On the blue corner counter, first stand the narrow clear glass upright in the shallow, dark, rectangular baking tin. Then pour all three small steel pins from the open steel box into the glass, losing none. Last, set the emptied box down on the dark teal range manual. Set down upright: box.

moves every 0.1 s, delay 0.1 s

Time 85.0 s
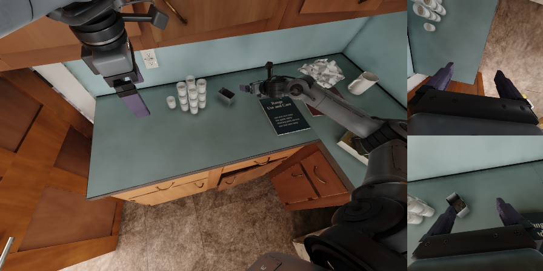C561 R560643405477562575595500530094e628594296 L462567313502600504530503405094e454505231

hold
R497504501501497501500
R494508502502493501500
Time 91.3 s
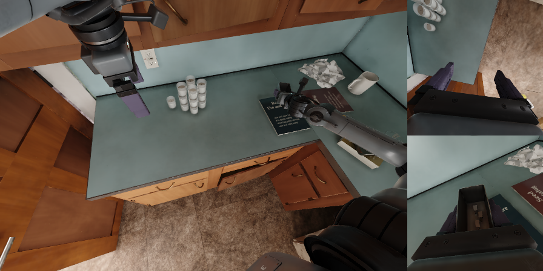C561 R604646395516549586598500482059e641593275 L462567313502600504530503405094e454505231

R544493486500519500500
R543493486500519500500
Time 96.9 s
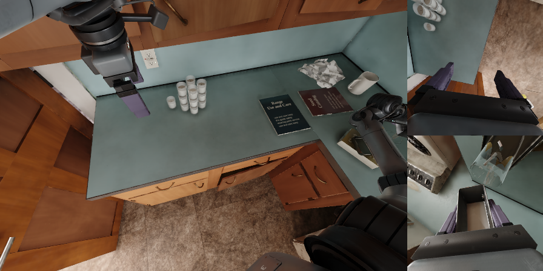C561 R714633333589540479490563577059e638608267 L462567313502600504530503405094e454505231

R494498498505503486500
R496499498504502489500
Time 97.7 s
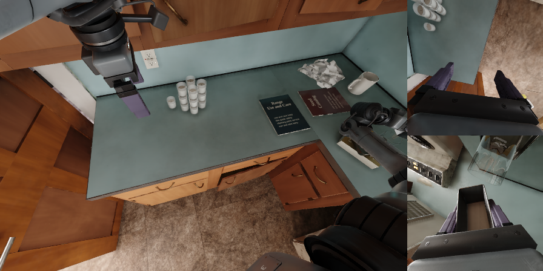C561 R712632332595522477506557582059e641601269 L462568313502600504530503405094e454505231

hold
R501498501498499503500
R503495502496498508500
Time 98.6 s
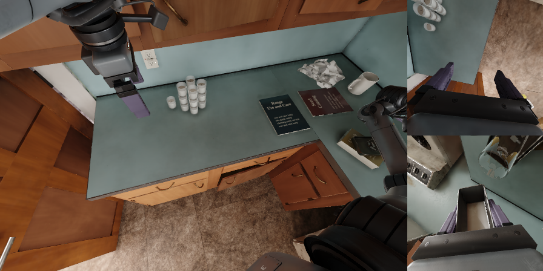C561 R714626335585550482474569568059e639607266 L462568313502600504530503405094e454505231

R472498518473475500500
R470498520473473499500
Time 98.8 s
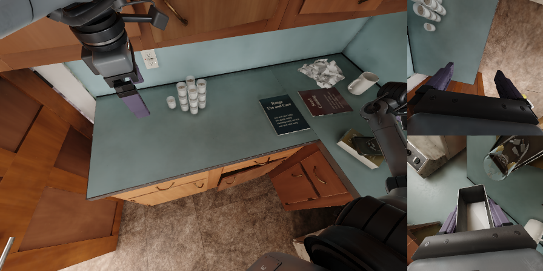C561 R709625338585551487461578548059e640606264 L462568313502600504530503405094e454505231

R469499520473473498500
R469500520473474498500
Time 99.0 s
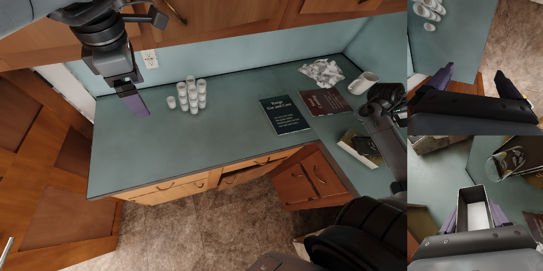C561 R703625343588548494454586521059e641606261 L462568313502600504530503405094e454505231

R469500519473474498500
R468500519474474498500
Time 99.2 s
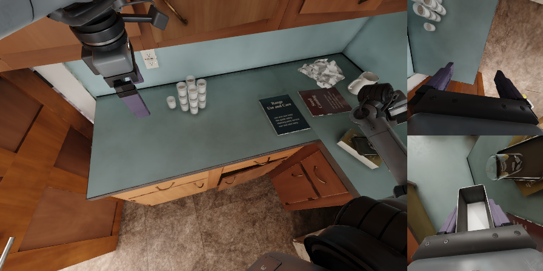C561 R696625347589546502454589493059e642605259 L462568313502600504530503405094e454505231

R467502521474474497500
R465505523474473495500
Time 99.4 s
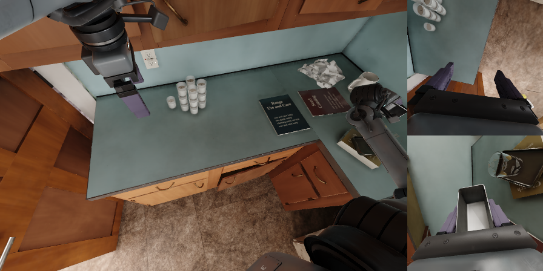C561 R688625351588546510460585466059e641606258 L462568313502600504530503405094e454505231

R462508523476473492500
R460510524477472490500
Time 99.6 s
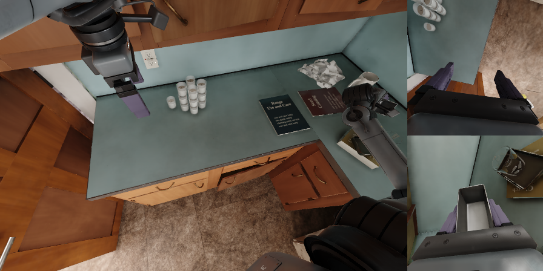C561 R681626357587546519473576442059e641607257 L462568313502600504530503405094e454505231

R459511526477472490500
R458513526477472489500
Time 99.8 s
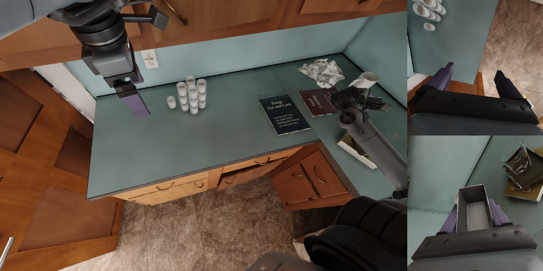C561 R672628362585544530493565425059e641607257 L462568313502600504530503405094e454505231

R457513526478472489500
R457514525478472489500
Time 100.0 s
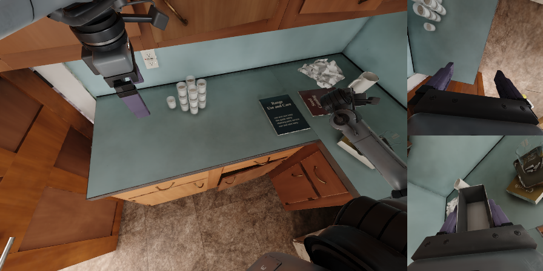C561 R662631368581543540515550415059e641606259 L462568313502600504530503405094e454505231

R457517524480473490500
R458520524482475490500
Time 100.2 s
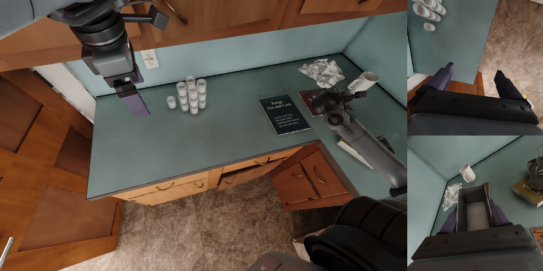C561 R652635373575544549538533413059e641606261 L462568313502600504530503405094e454505231

R461526523486478492500
R463531522490481494500e495499518
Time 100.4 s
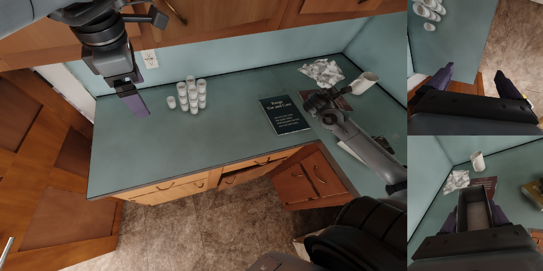C561 R643639379568546557556517419059e640606264 L462568313502600504530503405094e454505231

R464536520493483495500e495495521
R466538518496485497500e495490525
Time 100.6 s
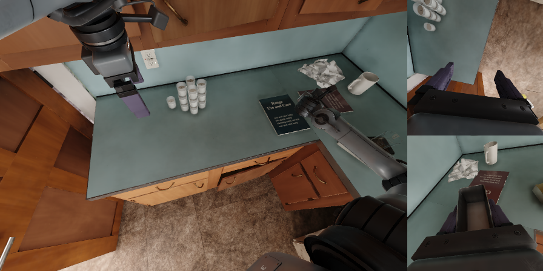C561 R634646384562548563569507428059e639606268 L462568313502600504530503405094e454505231

R473538515498489498500e494490525
R480537512499492499500e492495522
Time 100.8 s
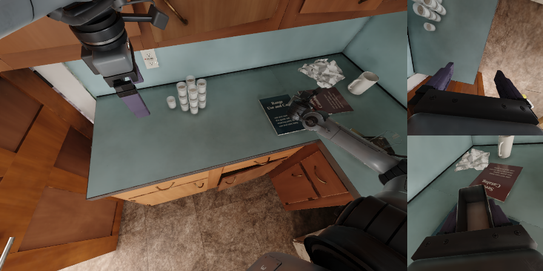C561 R627655388555548568577502436059e638603274 L462567313502600504530503405094e454505231

R488533508499494499500
R494529504
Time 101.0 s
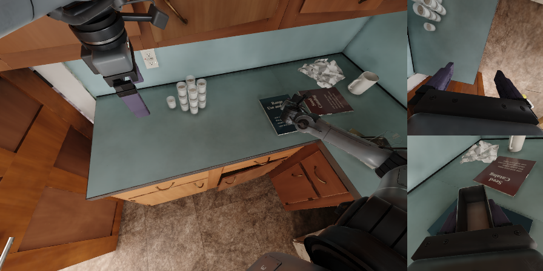C561 R622663391551548571581500441059e636602279 L462567313502600504530503405094e455505231

R498524501
R499518500
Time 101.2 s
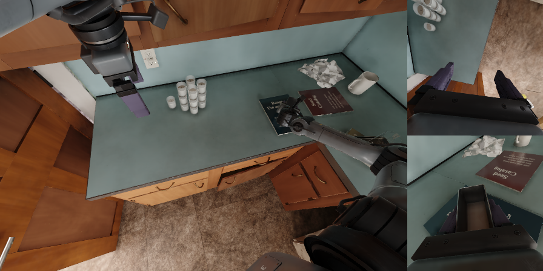C561 R621670392550548572582499443059e634603282 L462567313502600504530503405094e455505231

R500513500
R500510500
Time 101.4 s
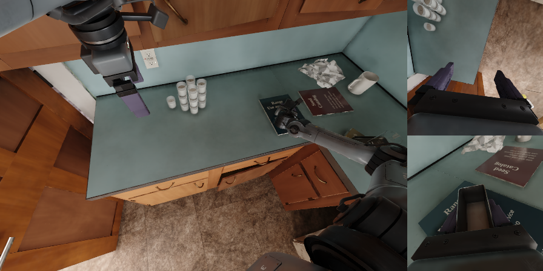C561 R620674392550548572582500443059e632604283 L462567313502600504530503405094e455505231

R500509498500499500500
hold
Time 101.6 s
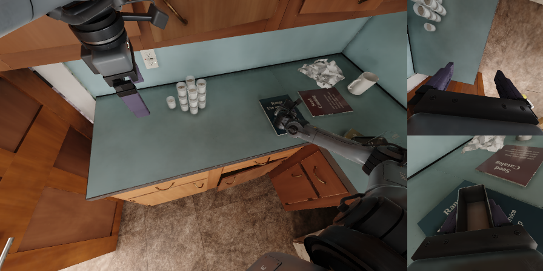C561 R620675392550548572582500443059e632605283 L462567313502600504530503405094e455505231

hold
R500510496500500500535
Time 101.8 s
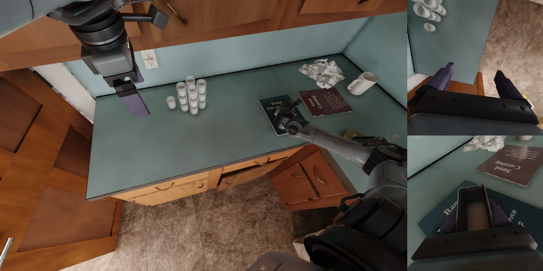C561 R620674391549548572583500444059e633605282 L463567311502600504531503405094e455504228

hold
hold
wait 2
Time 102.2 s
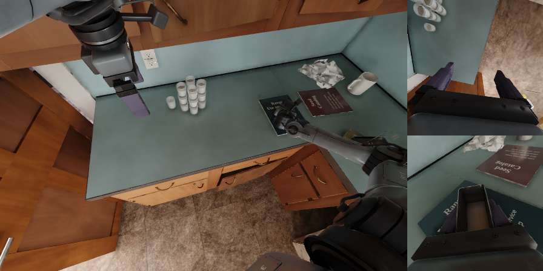C561 R620674391549548572583500444059e633605282 L463567311502600504531503405094e455504228

hold
hold
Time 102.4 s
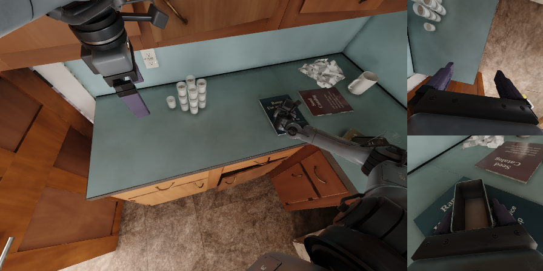C561 R620677391550549572582500443080e632606283 L462567313502600504530503405094e455505231

hold
R500499499
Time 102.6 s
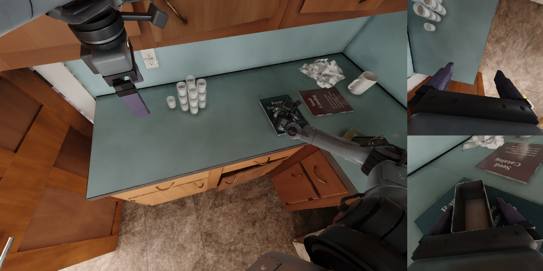C561 R620677392550548572582500443094e631606283 L462567313502600504530503405094e455505231

R496494494
R492489488
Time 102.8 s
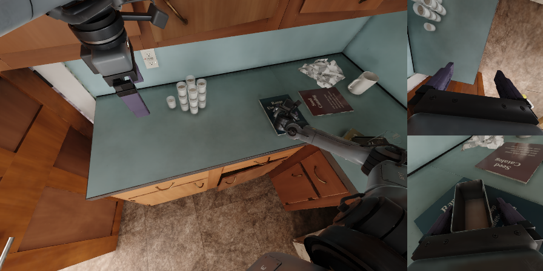C561 R620677391550548572582500443094e632606283 L462567313502600504530503405094e455505231

R488483482
R486477479
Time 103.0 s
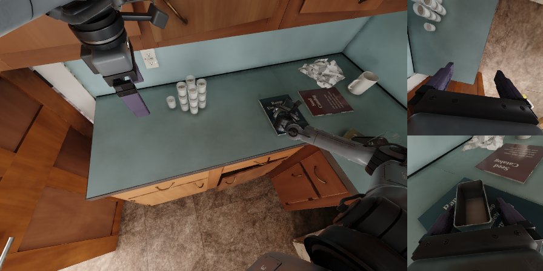C561 R618674389550548572582500443094e633603282 L462567313502600504530503405094e455505231

R486472479
R487468481
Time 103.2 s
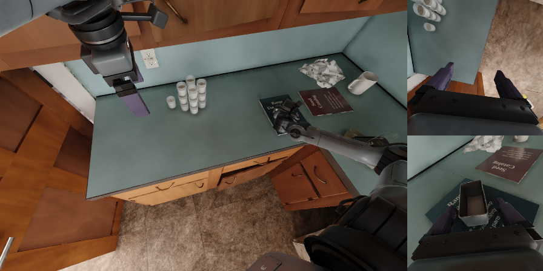C561 R615669384550548572582500443094e636599281 L462567313502600504530503405094e455505231

R488467483
R490469485
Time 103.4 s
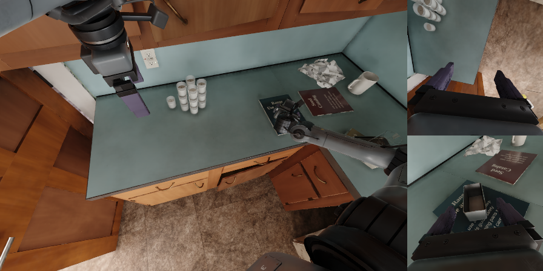C561 R612662380549548572583500444094e639596278 L462567313502600504530503405094e455505231

R493476489
R496484493
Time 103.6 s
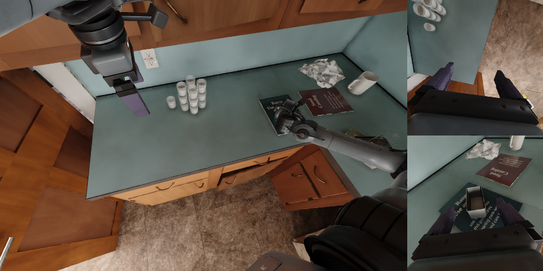C561 R610655376549549572582500443094e640596275 L462567313502600504530503405094e455505231

R498492497
hold
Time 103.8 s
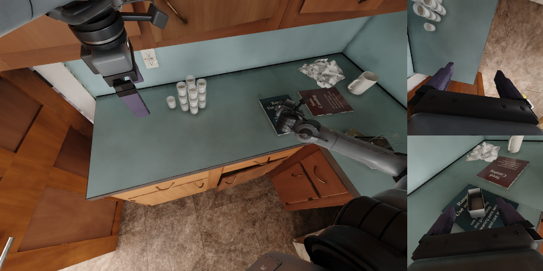C561 R609651374550549572582500443094e641597273 L462567313502600504530503405094e455505231

hold
hold
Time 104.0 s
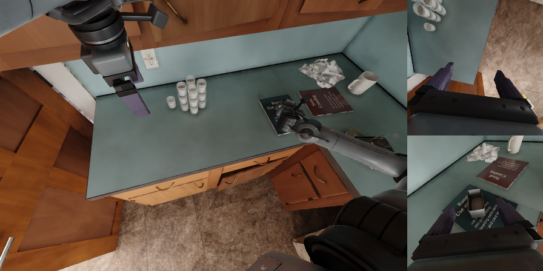C561 R608651374550548572582500443094e641597272 L462567313502600504530503405094e455505231

hold
hold
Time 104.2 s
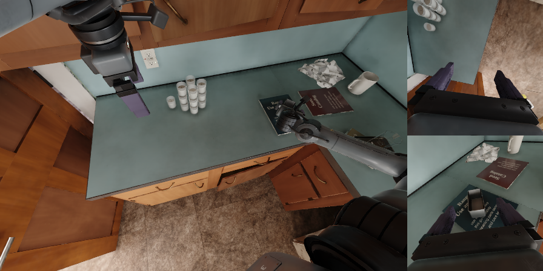C561 R609651374550548572582500443094e641597272 L462567313502600504530503405094e455505231

hold
hold
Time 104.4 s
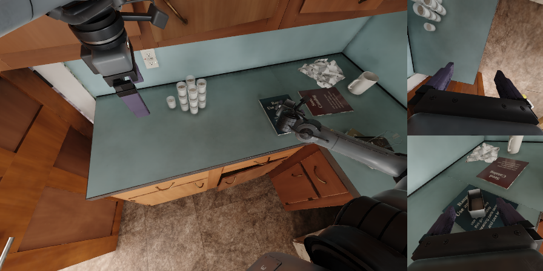C561 R609651374550548572582500443094e641597272 L462567313502600504530503405094e455505231

hold
hold
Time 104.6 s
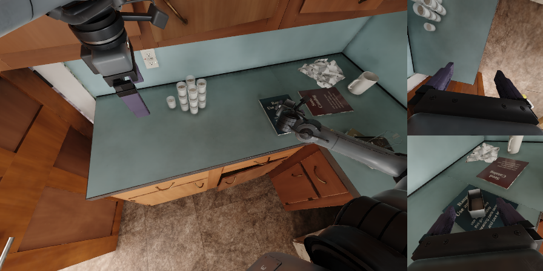C561 R609651374550548572582500443094e641597272 L462567313502600504530503405094e455505231

hold
hold
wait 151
done
